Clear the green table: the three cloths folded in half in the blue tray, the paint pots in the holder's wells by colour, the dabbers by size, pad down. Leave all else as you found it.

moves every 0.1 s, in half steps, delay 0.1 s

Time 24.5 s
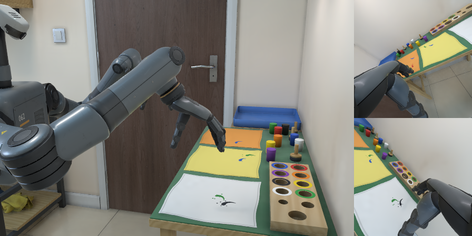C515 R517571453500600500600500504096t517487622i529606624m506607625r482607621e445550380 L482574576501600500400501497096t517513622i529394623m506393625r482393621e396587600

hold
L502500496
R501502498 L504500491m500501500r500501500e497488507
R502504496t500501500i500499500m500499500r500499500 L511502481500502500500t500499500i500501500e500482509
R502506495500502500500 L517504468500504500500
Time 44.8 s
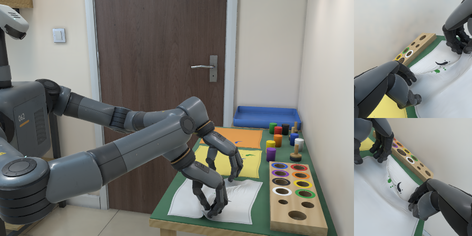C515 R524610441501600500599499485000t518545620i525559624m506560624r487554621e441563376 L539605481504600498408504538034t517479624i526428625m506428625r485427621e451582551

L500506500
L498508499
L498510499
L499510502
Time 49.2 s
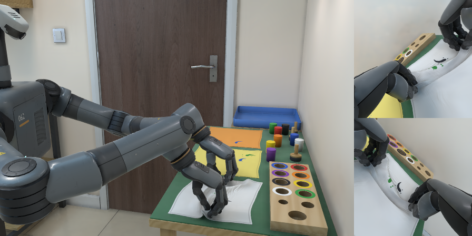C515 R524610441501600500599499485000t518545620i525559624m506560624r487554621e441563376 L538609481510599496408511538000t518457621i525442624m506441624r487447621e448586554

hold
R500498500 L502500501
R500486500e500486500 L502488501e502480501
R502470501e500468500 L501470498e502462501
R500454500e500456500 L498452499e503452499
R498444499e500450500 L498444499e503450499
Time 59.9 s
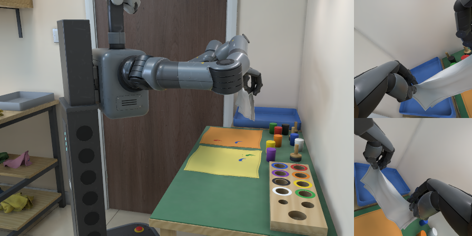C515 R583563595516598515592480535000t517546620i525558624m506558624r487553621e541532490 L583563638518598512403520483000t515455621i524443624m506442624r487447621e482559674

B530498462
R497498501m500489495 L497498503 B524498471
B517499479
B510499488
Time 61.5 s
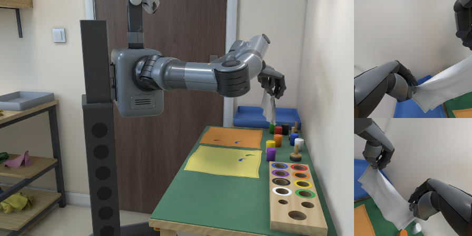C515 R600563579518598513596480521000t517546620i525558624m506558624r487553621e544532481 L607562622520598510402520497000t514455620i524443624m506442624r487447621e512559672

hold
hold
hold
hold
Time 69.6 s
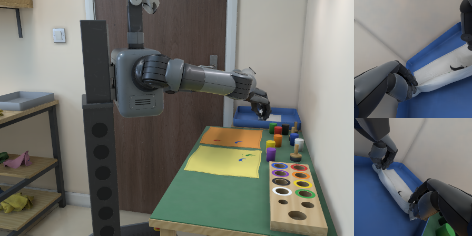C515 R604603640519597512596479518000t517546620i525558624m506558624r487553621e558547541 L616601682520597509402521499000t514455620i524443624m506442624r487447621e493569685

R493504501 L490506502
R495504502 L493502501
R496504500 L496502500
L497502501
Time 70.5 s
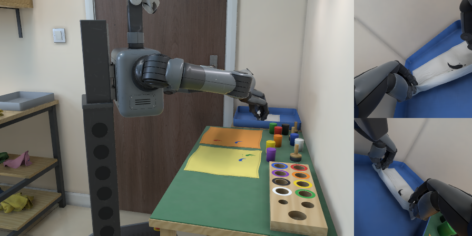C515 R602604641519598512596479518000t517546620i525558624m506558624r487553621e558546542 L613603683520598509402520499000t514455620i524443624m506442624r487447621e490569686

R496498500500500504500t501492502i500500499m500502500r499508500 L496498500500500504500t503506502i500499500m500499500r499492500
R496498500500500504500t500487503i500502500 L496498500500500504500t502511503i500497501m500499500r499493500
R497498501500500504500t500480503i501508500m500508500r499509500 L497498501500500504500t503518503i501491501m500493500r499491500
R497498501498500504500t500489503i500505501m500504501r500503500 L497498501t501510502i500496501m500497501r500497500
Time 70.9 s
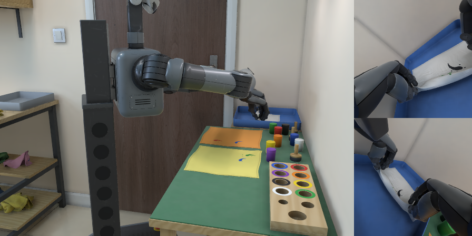C515 R601604641516598512597482518005t517538622i525559624m506559624r486560621e558546542 L612603683517598509402518499005t517462623i525441625m506441624r486440621e491569686

R496500500498500504500t500491501i501507500m500507500r499506500 L497498501500500504500t500508500i501494500m500494500r499494500
R495500502500500504500t500498500i500502500m500503500r500503500 L496498500t499501500i500499500m500499500r500498500
R497498501500500504500t500494500i501507500m500507500r499508500 L496498500498500504500t499506500i501494500m500494500r499493500
R497498501498500504500t500499500i500502500m500502500r500502500 L496500500498500504500t500502500i500498500m500498500r500498500
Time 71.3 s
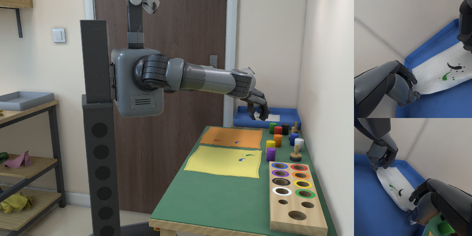C515 R600603641513599511597485518023t517527624i525566625m506567624r486566621e558546542 L612602683515598509401515499020t517472624i525435625m506435625r486435621e491568686

R496498500498500504500t500495500i500505500m500505500r500505500 L497498501500500504500t500506500i501494500m500494500r499494500
R495498502 L497498501500500504500m500495500
R497498501500500504500 L497498501500500504500t500504500m500496500r500496500
R497500501 L496498500
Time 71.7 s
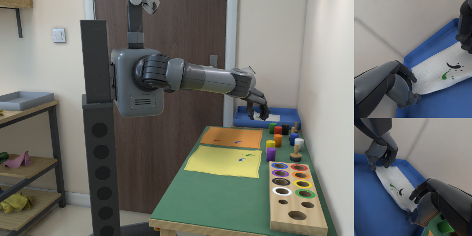C515 R600603641510599511598488518033t517522624i526572625m506572624r485572621e558546543 L611602684512599509401512499032t517477624i526429625m506428625r485429621e492567687

R497500501
hold
hold
hold
R501500498499500502500t500499500i500501500r500501500 L502500496499500502500t500501500i500499500m500499500r500499500
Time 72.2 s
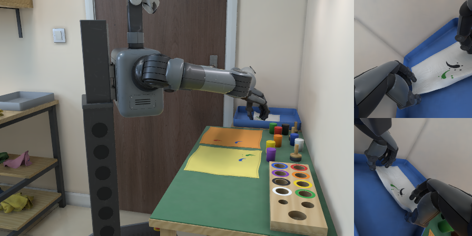C515 R599603642509599511598489518034t517522624i526572625m506572624r485572621e558546543 L610602684511599509401511499034t517479624i526428625m506428625r485428621e492567687

R501500498497502503500t500497500i500502500m500502500r500502500 L504502495498502504500t500502500i500498500
R502502496495504506500i500502500r500502500 L506502492497504507500i500498500m500498500r500498500
R502504495494504508500i500502500m500502500r500502500 L507502490494506508500
R502506495494506508500t500498500i500502500m500502500r500502500 L507506490494506508500t500503500i500497500m500497500r500497500
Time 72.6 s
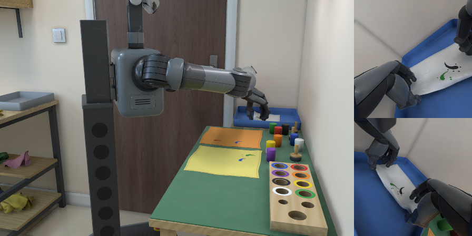C515 R599604641506600508598493517038t517519624i526574625m506574624r485574621e557545544 L611602682507600507400507501037t517480624i526426625m506426625r485426621e494566686

R504506495493506506500t500498500i500502500m500502500r500502500 L506508487496506509500t500502500i500498500m500498500r500498500
R502510496496504505500 L504510491t500502500i500498500r500498500
R501512498 L502510496499502502500
R501512498 L501510498
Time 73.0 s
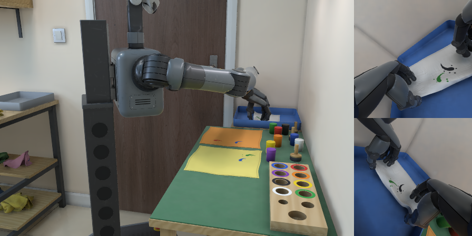C515 R600606640501600504599498513042t517517624i526576625m506576625r485576621e557545546 L612605680502600504400502504042t516482624i526424625m506424625r485424621e497565684

R500508500 L500510500
R500508500 L500508500
R500506500 L500506500
R500504500 L500504500
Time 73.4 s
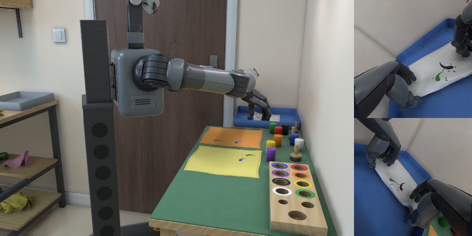C515 R600607640502600504599498513042t517517624i526576625m506576625r485576621e556546547 L612606680502600504400502504042t516482624i526424625m506424625r485423621e497565683

R500502500
hold
L500500500
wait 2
R500502500 L498502499
R498504499
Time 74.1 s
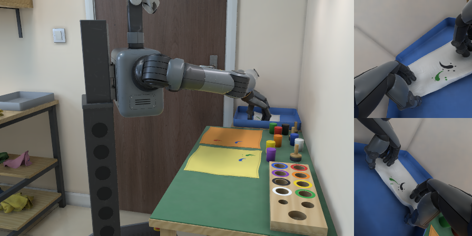C515 R600608640502600504599498513042t517517624i526576625m506576625r485576621e556547547 L612607680502600504400502504042t516482624i526424625m506424625r485423621e497565683

R497504501 L497502501499498502500
R496502500 L493504501
R495502502497498501500 L490504502500498500500
R495502502 L488504503500498500500
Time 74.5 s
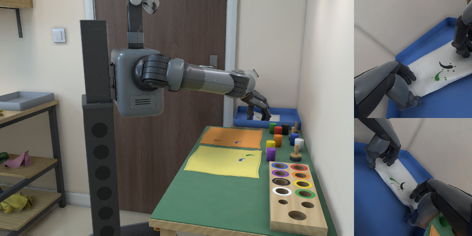C515 R600608640502600504599498513042t517517624i526576625m506576624r485576621e556547547 L612607680502600504400502503042t516482624i526423625m506424625r485423621e497566684

R493502501 L488504503i500501499
R493502501 L487504505499498502500
R495502502502498501500 L489502504
R495502502 L489502504500496500500
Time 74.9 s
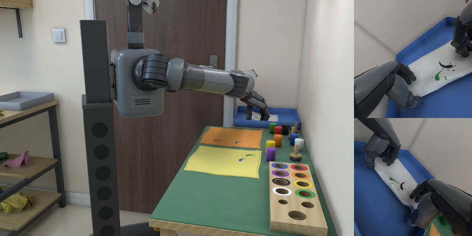C515 R598609640501600503599498514042t517517624i526576625m506577624r485576621e556547547 L609607681502600503400502502042t516483624i526424624m506424625r485423621e494567685

R496502500 L492502503m500499500
L495502502
L497502501
Rm500500501 Li500500501
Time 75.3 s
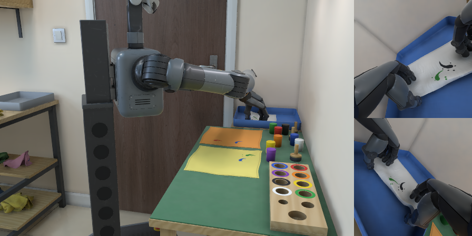C515 R597608641501600504599498515042t517517624i526576625m506577624r485576621e556547547 L608607681502600503400502501042t516483624i526424624m506423625r485423621e493567686

hold
Lt501501500
hold
Lt501500500i500501500m500501500
R500498500m500499500 L502500501t500499500
R500494500r500498500 L502494501r500502500
R502484501500502500500t500505500i500498500m500498500r501494500 L503486499t500494499i500504499m500502499r501507500e504486506
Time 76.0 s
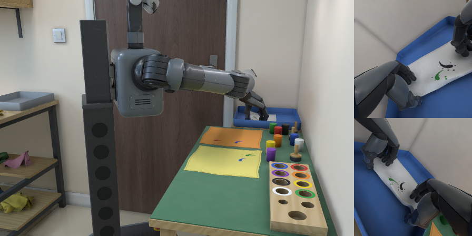C515 R597608641501600504599498515043t517517623i526576625m506576625r485576621e556547547 L607607681502600503400502500043t517483624i526424625m506424625r485423621e493567686

R506476501500504500500t500502500m500497500r500498500 L507476499t500489498i499507499m500503499e509482504
R517476497499504502500t500504500i500497500r500495500 L519476497499502502500t501482496i499511498m500505499
R529484493497506501500t501510498i500494499m500496499r500496500 L531486494t499502501i500500501m500501501r500499500
R538494493497508501500t500501500i500499500m500499500r500498500 L542494495499502502500t500503502i500499501m500500501r500501500
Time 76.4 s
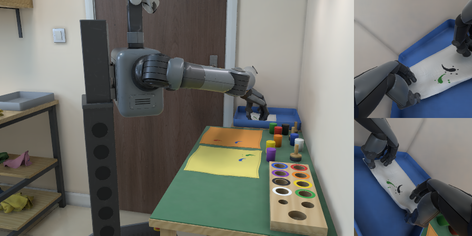C515 R598605641501600504599498513038t517520624i526574625m506574625r485573621e557545547 L608604682502600503400502501031t517475622i526429624m506426624r485430621e495564686

R537500495498506504500t500506499i500496499m500497499r500497500 L544500495497504501500t499507502i500497501m500501501r500499500
R536500494498506504500t500497501i500500501m500499500r500502500 L539500496m500502500
R534500493499506502500t500502500i500499500r500497500 L535500496499502502500m500503500r500500499
R530500496499506502500t500498501m500499501r500501500 L534498498499502502500r500501500
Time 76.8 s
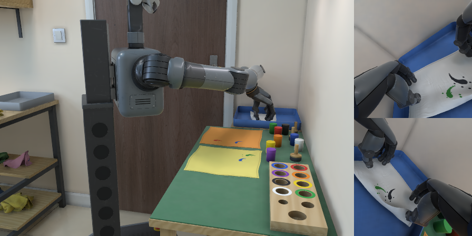C515 R607604639499600502600501508028t517526623i526570624m506571624r485569621e556544550 L618603680500600502400500503031t517476624i526430625m506428625r485429621e504561680

R528502495497506501500t500502500i500498500m500499500r500496500 L532500497t500499500i500501500m500502500
R528502495497504501500t500507498i500496499m500498499 L530502496500502500500t500496499i500503499
R526502496499504502500t500501500i500501500m500499500r500499500 L528502497499502502500t500498500i500502500m500501500r500501500
R521504496t500503500i500499500m500498500r500498500 L525502498499502502500t500497500i500502500m500501500r500501500
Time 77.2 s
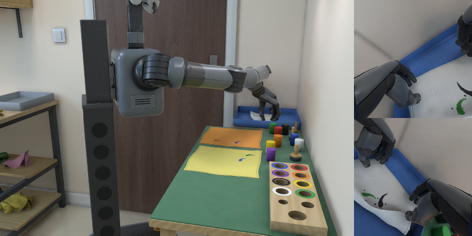C515 R613604638497600500600503504026t517527623i525569624m506570624r486566621e555543554 L625603680499600501400499505028t517475623i526431625m506430625r485430621e512557673

R517508497500504500500t500496501i500501501m500499501r500503500 L521506498t501494499i500504499m500502499
R512512497 L513510499t500501500i500499500m500501500
R507514499 L507514499i500498500
R503514499 L503514499
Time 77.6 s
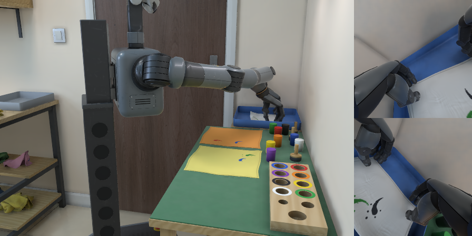C515 R617606637497600500600503501026t517526623i526569625m506568625r486568621e553543557 L630605679498600500400498506022t517471623i525434624m506432624r485431621e519552665

R500512500 L503512499
R500510500 L501510498
R500508500 L501508498
R501508498 L499508502m500499500
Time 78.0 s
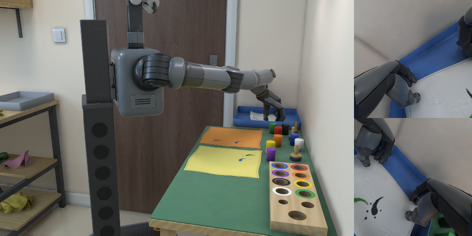C515 R618608637497600500600503501027t517525623i525569625m506568625r485569621e553544558 L630607679498600501400498506026t517475623i525431624m506432625r485431621e520552662

Rm500501500
R500508500
Rm500501500 Li500500501
hold
Rm500501500
Rt500502500i500498500m500499500r500498500 Lt500499500i500501500m500501500r500502500
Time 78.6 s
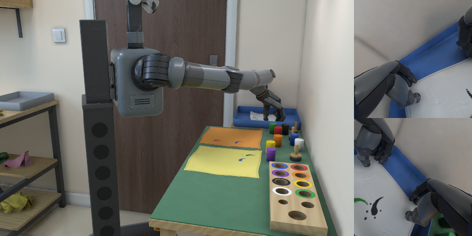C515 R618608637498600501600502501027t517525623i525568625m506568625r485569621e553544558 L630607679499600501400499505026t517475623i525432625m506432624r485431621e520552662

R500508500499500497500t500505499i500497499r501494500 L499508502499500497500t501495499i500504499r501507500
R498506499498500495500t501512497i499493498m500497499 L499508502500500496500t501488497i499507498m500503499
Rt502519494i499490497m500495498r500495500 L497506501499500497500t502481495i499511497m500505498
R501504498499500497500t502523493i499488497m500493498 Lt502477492i499512496m500507498
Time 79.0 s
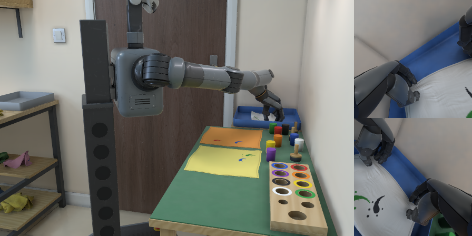C515 R618609637500600500600500501020t517529622i525565624m506567624r486564621e553544557 L630607679501600500400501505019t517470622i525436624m506433624r486436621e519554664

Rt502520493i499489497m500493498r500498500 Lt502480492i499511496m500507498r500502500
Rt501514494i499490497m500494498r500498500 Lt501488496i499508498m500505499r500503500
Rt501510496m500494499r500496500 L499500502501500498500t501491497r500503500
Rt501507497i499491497m500496499 Lt501492497m500503500r500503500
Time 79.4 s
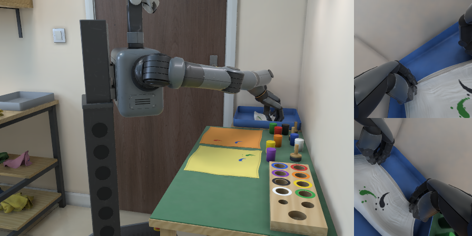C515 R618609637501600500600499501000t518545618i525559623m506561622r486561621e553544557 L630608679501600500400501506000t518456619i525442623m506440622r486440621e518554665

R500504500500500500500t501506498i499492498m500496500r500497500 Lt501494498i499508498r500503500
Rt500505499r500498500 Lt501496499i499507498m500502500r500503500
Rr500498500 Lm500502500
R498506499500500500500t501507498i499492498m500495499r500498500 Lt501494498i499507498m500503500r500502500
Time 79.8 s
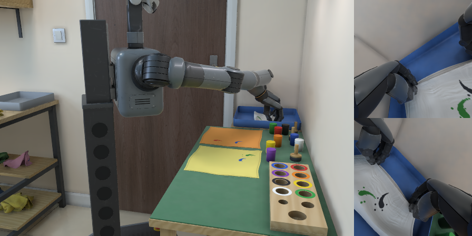C515 R618608637502600500600498501000t518544619i525558623m506560623r487557621e553544557 L630608679502600500400502506000t518456620i524443623m506441623r487443621e517555666

Rr500498500 Lt501493498i499508498
Rt501509496i499491497m500495498r500498500 Lt501490496i499510497m500504499
Rt501510496m500494498r500498500 L500504500499500497500t502486494i499512495m500505498r500501500
Rt501513495i499490496 Lt502484493i499513495m500506498r500502500
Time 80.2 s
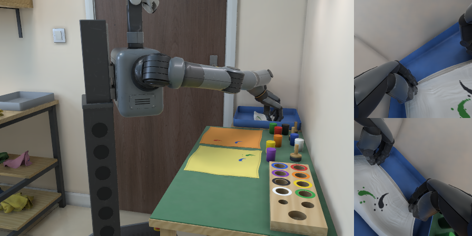C515 R618608637502600500600498501000t518544620i524557624m506559624r487555621e553544556 L630607679502600500400502506000t518457620i524443624m506443623r487445621e517555666

Rt502516493i499487495m500492497 L502504501500500500500t502483493i499514495
R501506498498500499500t503521489i499485493m500491496 L502504501t503478489i499517493m500507497
R501506498t504528484i498480491m500488495r500499500 Lt504472484i498521490m500509495r500501500
Rt504528483 Lt505471483i498522489m500510495r500501500
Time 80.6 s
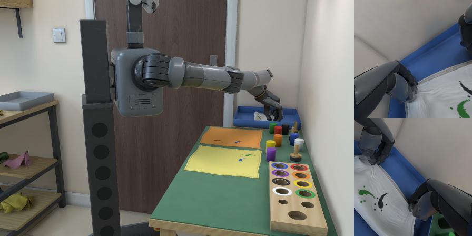C515 R618608637503600500600497502000t518545620i524556624m506557624r487554621e553544557 L630608679503600500400503506000t517455620i524444624m506444623r487447621e517555666

Ri498480490m500489495
Rt504525485i498481491m500488495r500499500 Lr500501500
Li498522489m500511495
Rm500487494r500499500 Lt506473484
Ri498479490r500499500
R501506498t505525485
Lr500501500
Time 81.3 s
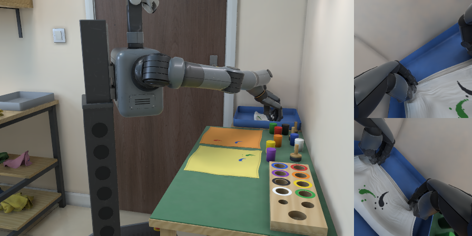C515 R618608637503600500600497502000t518549619i524555624m506558624r487552621e553544557 L630608679503600500400503506000t516453619i524444624m506443624r487448621e517555666

Rr500499500
Rm500486494
Lt506473484
Rt505526484
R501504498e499512497 L499502502
R499500497500500500500e502508495 L498498504501500498500
R498496499 L498494504
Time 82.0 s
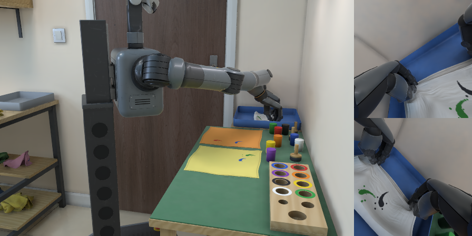C515 R617608637503600500600497502000t518549619i524555624m506557625r487551621e553545556 L630607679503600500400503506000t516453619i524444624m506443624r487449621e517556666

R496490498501500498500 L497488503
R494482499502498496500i498478489 L493480501503500499500
R491476500503498497500 L490476502503500497500
R488476501503498497500 L488476503502498496500
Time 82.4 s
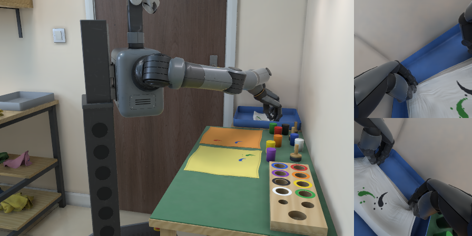C515 R617606637505600501600495503000t518549619i524555624m506557625r487551621e554544554 L629605679504600501400504506000t516453619i524444624m506443624r487449621e514557670

R488478503503496497500 L485480504501498498500
R485480504 L485480504503498497500
R483480503501496498500 L483482503503498497500
R481482503502496496500 L483482503
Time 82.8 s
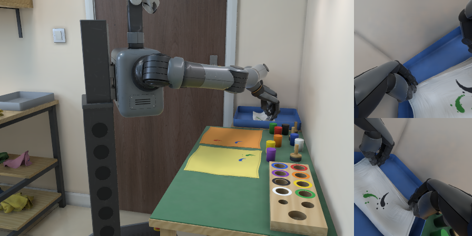C515 R614601638506600503600494505000t518549619i524555624m506557625r487551621e556543551 L626600680507600503400507504000t516453619i524444624m506443624r487449621e510559675

R481484503503496497500 L481484503501498498500
R486486502503496499500 L486484502502496496500
R488488501 L488488503i498523489
R493490501r500499500 L490492502
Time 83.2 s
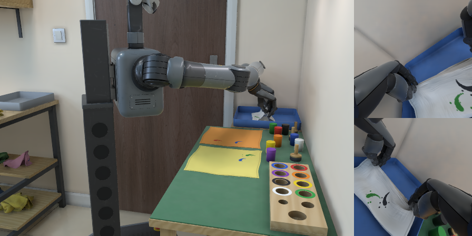C515 R610598639508600505599492508000t518549619i524555624m506557625r487551621e557542548 L622597681509600505400509502000t516453619i524444624m506443624r487449621e505560679

R495494502501498498500 L495496502
L497498501t506472484
R498500499500500500500 Lm500512495
hold
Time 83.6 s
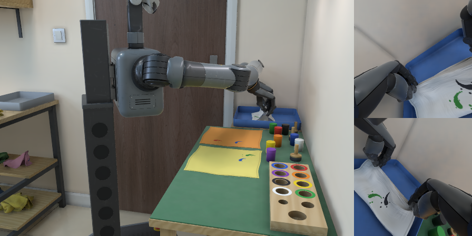C515 R609596639509599506599491508000t518549619i524555624m506557625r487550621e557541547 L621596681509600505400509502000t516453620i524444624m506443624r487449621e504560680

R500500500 Lt506472483r500501500
Lt506471483i498524488
R498498499 L498498499
R496496500 L496496500503498499500
R493492501502498501500 L492492503m500513494
R490488502 L488490503e489494515
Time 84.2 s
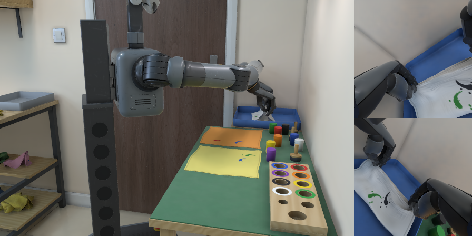C515 R609596639509599506599491508000t518549619i524555624m506557625r487550621e557541547 L621595681509600505400509502000t516453620i524444625m506443624r487450621e503561681

R487486501500496500500 L484486502500498500500
R484484502500496500500 L480482504502498501500
R484482502502496501500 L480480504502498501500
R486482502 L480482504502496501500
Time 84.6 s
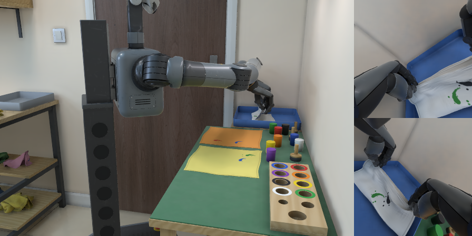C515 R606594640508599507599491511000t518549619i524555624m506557625r487550621e558540546 L618593682509599506400509501000t516453620i524444625m506443624r487450621e500560684

R483482503502496501500 L480484504
R483482503 L480484506502498501500
R481484503502496501500 L479484504502498501500
R482486501 L476486505502496501500
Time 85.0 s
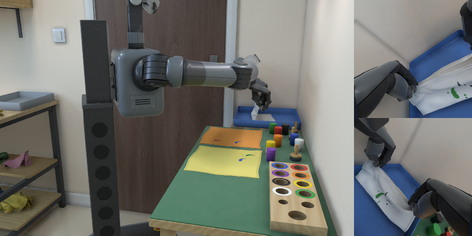C515 R603590640507599508599492513000t518549619i524555624m506557625r487550621e558538544 L613589683508599508400509499000t516453620i524444625m506443624r487450621e497560687

R481490503502498501500 L476488505
R480492504 L476490505502498501500
R480494504499498502500 L475494506501498503500
R481496503499498502500 L475496506
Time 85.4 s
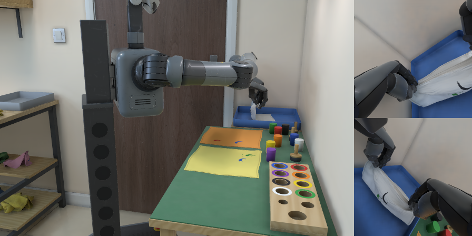C515 R599587641507599510599492515000t518549619i524555624m506557625r487550621e559537543 L608586684508599509400508497000t516453620i524444625m506443624r487450621e493560690

R480498504499498502500 L476496505499498502500
R480498504498498504500 L474500504
R483500503 L478498505501500503500
R488500503501498503500 L482500505500500504500
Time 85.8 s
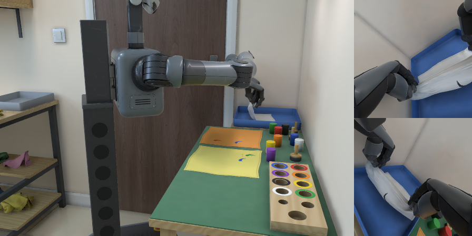C515 R595587642505599509598493516000t518549619i524555624m506557625r487550621e559537544 L603586685507599509400507496000t516453620i524444625m506443624r487450621e488560692

R491500500 L488500501
R494500499 L493500501
hold
hold
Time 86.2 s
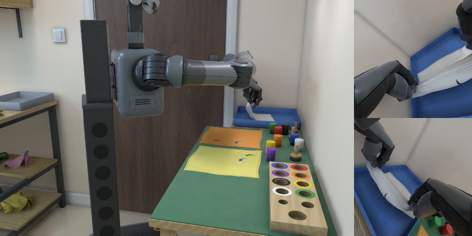C515 R592587643504599510598495517000t518549619i524555624m506557625r487550621e559537543 L600586686505599509400505496000t516453620i524444625m506443624r487450621e486560694

hold
hold
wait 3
R503500499 L503500499
R505500498 L505500498
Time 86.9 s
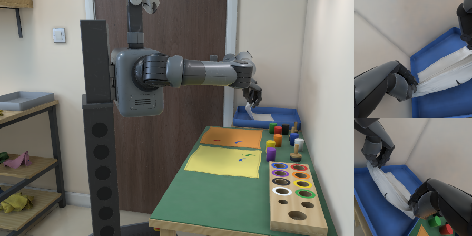C515 R592587643504599510598495517000t518549619i524555624m506557625r487550621e559537543 L600586686505599509400505496000t516453620i524444625m506443624r487450621e486560694

R510500498498502499500e498508504 L510500498499500497500
R515500496499502497500e499506502 L516500498
R520502496499502497500 L521502496499502497500
R527502494499502497500 L527502494
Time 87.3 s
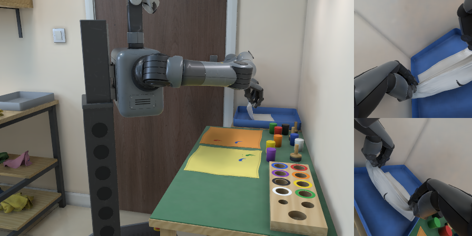C515 R595587642505599509598494516000t518549619i524555624m506557625r487550621e558538544 L603586686506599508400506496000t516453620i524444625m506443624r487450621e488560693

R527504494499502497500 L528504495499502497500
R527504494499504497500 L530504496500504496500
R526506496499504497500 L528508495
R526508496500504496500 L528508495499502497500
